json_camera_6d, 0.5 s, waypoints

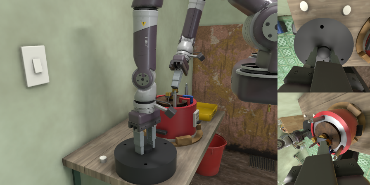R 154 -31 901, -30 90 -33, 42 43 80, 0. L 21 171 674, 2 97 26, 70 -20 68, 43. Base. Camera 402, -3 -97 -25
{"right": {"position": [0.154, -0.031, 0.901], "rotation": [-0.859, -0.100, 0.502, 0.417, 0.432, 0.800], "gripper": 0.000}, "left": {"position": [0.021, 0.171, 0.674], "rotation": [-0.711, -0.166, 0.684, 0.703, -0.199, 0.683], "gripper": 0.043}, "base": [0.000, 0.000, 0.000]}

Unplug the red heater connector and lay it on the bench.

{"right": {"position": [0.155, -0.028, 0.902], "rotation": [-0.859, -0.095, 0.503, 0.421, 0.428, 0.800], "gripper": 0.000}, "left": {"position": [0.021, 0.173, 0.675], "rotation": [-0.709, -0.161, 0.687, 0.705, -0.203, 0.680], "gripper": 0.064}, "base": [0.000, 0.000, 0.000]}
